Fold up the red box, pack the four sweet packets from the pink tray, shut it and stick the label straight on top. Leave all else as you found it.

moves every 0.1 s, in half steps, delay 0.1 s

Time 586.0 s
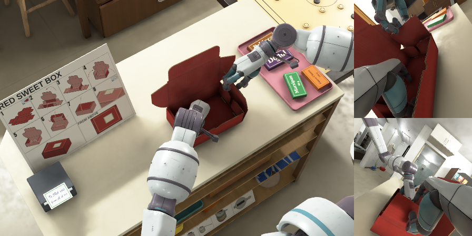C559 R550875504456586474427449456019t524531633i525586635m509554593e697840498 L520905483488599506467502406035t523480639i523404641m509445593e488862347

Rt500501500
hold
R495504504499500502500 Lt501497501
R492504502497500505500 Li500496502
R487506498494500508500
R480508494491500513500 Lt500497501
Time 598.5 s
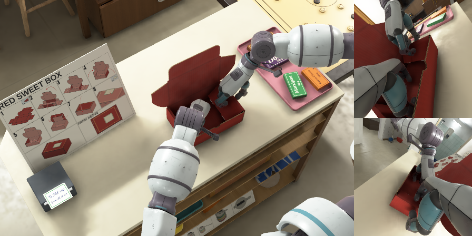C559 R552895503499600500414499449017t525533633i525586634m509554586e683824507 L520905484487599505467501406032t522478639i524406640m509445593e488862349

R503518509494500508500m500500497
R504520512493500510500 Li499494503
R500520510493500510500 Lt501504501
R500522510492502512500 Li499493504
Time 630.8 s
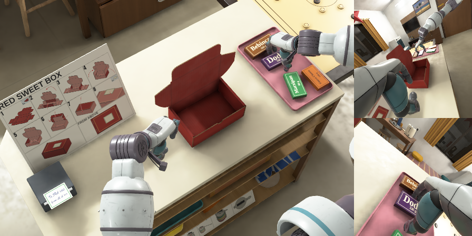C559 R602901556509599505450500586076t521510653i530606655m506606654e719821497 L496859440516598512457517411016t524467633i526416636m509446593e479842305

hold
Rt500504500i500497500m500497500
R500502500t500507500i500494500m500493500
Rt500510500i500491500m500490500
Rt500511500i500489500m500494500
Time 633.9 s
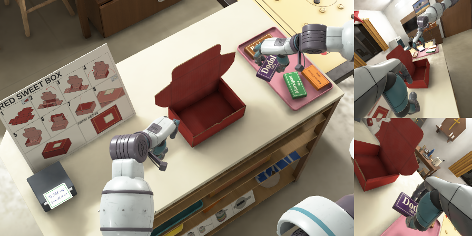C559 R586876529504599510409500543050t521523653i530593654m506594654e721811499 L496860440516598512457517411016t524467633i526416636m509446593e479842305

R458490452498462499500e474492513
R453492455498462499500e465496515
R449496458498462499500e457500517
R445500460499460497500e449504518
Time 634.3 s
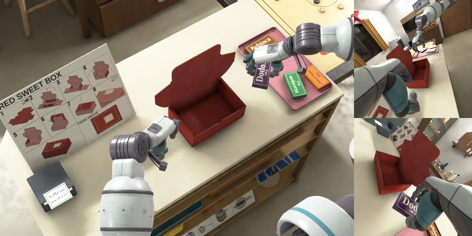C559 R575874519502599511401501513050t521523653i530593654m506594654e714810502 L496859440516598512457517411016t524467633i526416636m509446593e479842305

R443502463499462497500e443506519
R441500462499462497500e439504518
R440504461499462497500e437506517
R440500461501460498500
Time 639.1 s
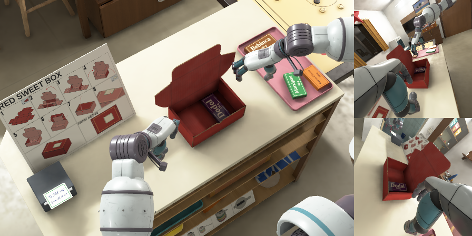C559 R574874519501599513401500511075t521511653i530606654m505606654e713811502 L496859440516598512457518411016t524467633i526416636m509446593e479842305

R541510564500540500500
R532516573500540500500
R521520582500538500500
R515524588500538500500
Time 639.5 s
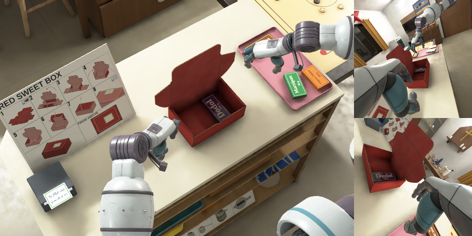C559 R581877533505599512407500538075t521511653i530606654m505606654e716811501 L496859440516598512457518411016t524467633i526416636m509446593e479842305

R510528592499538502500
R510528594500540500500e478512507
R509528593500540500500e473510508
R510528592502538501500e467512509
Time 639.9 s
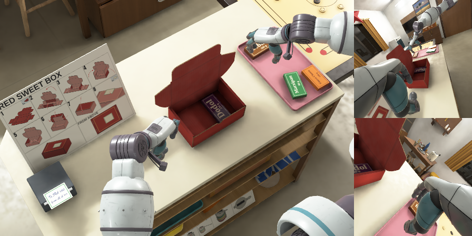C559 R584883552507599508422501562075t521511653i530606654m505606654e712814502 L496860440516598512457517411016t524467633i526416636m509446593e479842305

R510524592502538501500
R510526587502536501500
R506522572502530501500
R505516549500520500500
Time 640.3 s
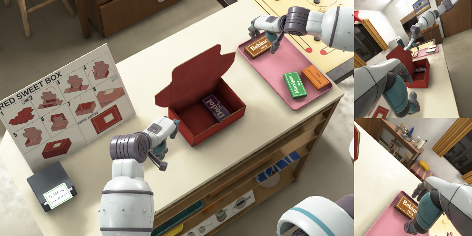C559 R586888569508600506439500579075t521511653i530606654m505606654e705817503 L496859440516598512457517411016t524467633i526416636m509446593e479842305

R500508524501510498500
R499500509503504499500
hold
hold
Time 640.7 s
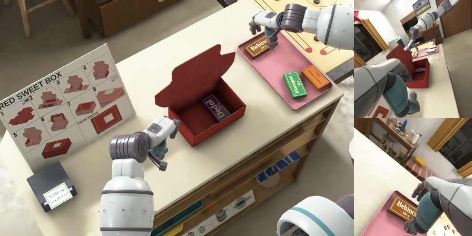C559 R586889572509599506443500582075t521511653i530606654m505606654e703818504 L496859440516598512457517411016t524467633i526416636m509446593e479842305

hold
R500508500
R501516498
R501530498500498500500
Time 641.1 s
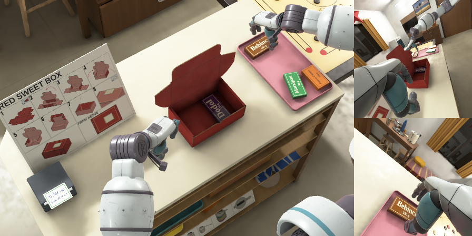C559 R587890572509599506443500582075t521511653i530606654m505606654e703819504 L496859440516598512457517411016t524467633i526416636m509446593e479842305

R501538498
R505538496
R507528493
R506518492e506500499
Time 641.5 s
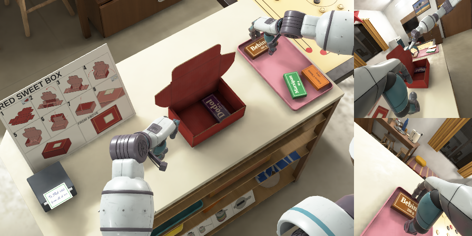C559 R587897571509599506443500582075t521511653i530606654m505606654e704822503 L496860440516598512457517411016t524467633i526416636m509446593e479842305

R505514493
R503514495
R502518497
R502520497i500498500
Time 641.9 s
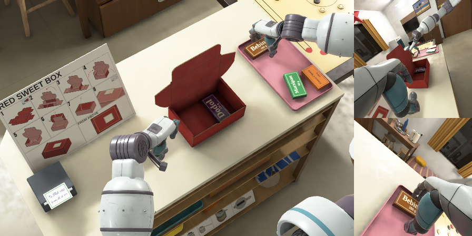C559 R588899570508599507443499582077t521511653i530608654m505607654e704822503 L496859440516598512457518411016t524467633i526416636m509446593e479842305

R502518497t500504500
Rt500507500
R500500500t500510500i500500501
Rt500511500
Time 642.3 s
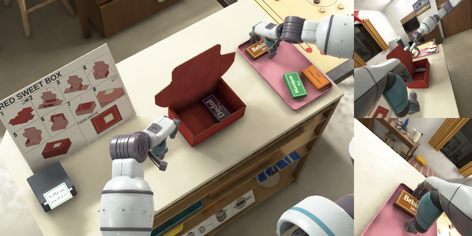C559 R588901570508599506443500582069t521517653i530606654m505606654e704823503 L496859440516598512457517411016t524467633i526416636m509446593e479842305

Rt500510500
Rt500498500i500499500m500499500
Rt501501500i500495500m500497500
Rt501507499i500490500m500495500
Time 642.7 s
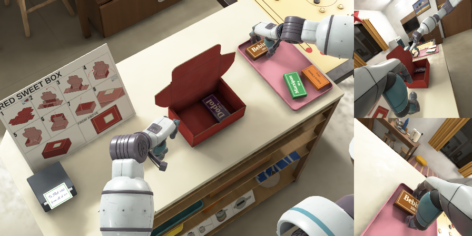C559 R588901570509599506443500582063t521522653i530605655m505606654e704823502 L496859440516598512457517411016t524467633i526416636m509446593e479842305

Rt501514498i500488499m500494499
hold
Rt501515497i500488498m500492499
hold
Ri500488499m501492500
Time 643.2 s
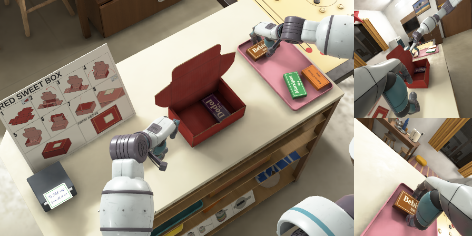C559 R588901570509599506443500582053t522526653i530599655m506601654e704823502 L496859440516598512457517411016t524467633i526416636m509446593e479842305

Rt501516497
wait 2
R500492500
R500480500
R501460496
R500444486
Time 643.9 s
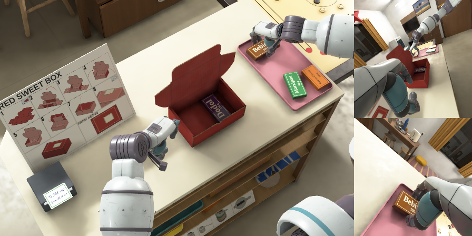C559 R588899570509599506443500582053t522526653i530599655m506600655e705821503 L496860441516598512457517411016t524467633i526416636m509446593e479842305

R499430473500498500500
R497426462500494500500e520466502
R495438448500486500500
R491454436498478499500
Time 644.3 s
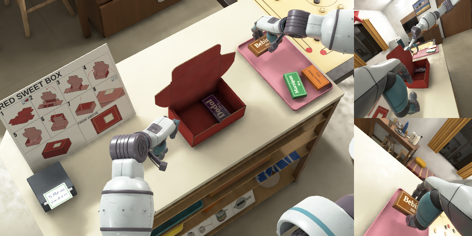C559 R588885564508599507440499580053t522526653i530599655m506600655e709816503 L496859440516598512457518411016t524467633i526416636m509446593e479842305

R491472428498470499500
R487480423498464499500
R488484422500460500500
R487484420497460501500
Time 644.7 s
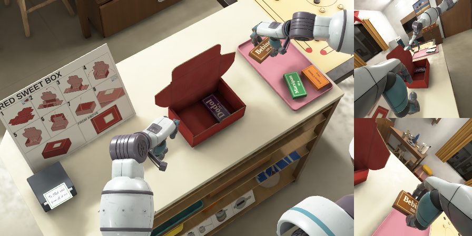C559 R585880549507599509424500566053t522526653i530599655m506600655e714814501 L496860440516598512457518411016t524467633i526416636m509446593e479842305

R487484420497460501500e517484497
R486486422498462499500e514484497
R485486424500462500500e508488498
R479486425497462501500e502492501
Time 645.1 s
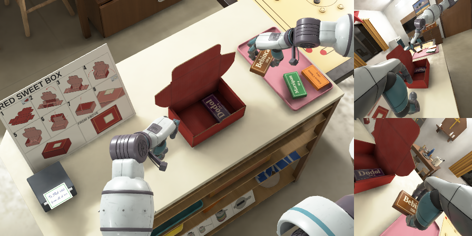C559 R582876534505599511410500543053t522526653i530599655m506600655e717811500 L496859440516598512457518411016t524467633i526416636m509446593e479841305

R468490427497460501500e488498506
R456492431497460501500e473502511
R441496435499462502500e455506515
R430500440499462502500e441508518
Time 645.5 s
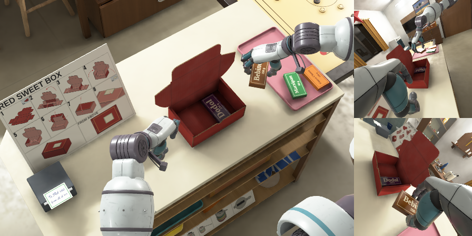C559 R575875519501599511401500517053t522526653i530599655m506600655e713811502 L496859440516598512457517411016t524467633i526416636m509446593e479842305

R420502440498462503500e430512520
R418502443498462503500e423512520
R416502442498462503500e417514518
R415500444499462502500t502517497i499489499m499493498e415514514
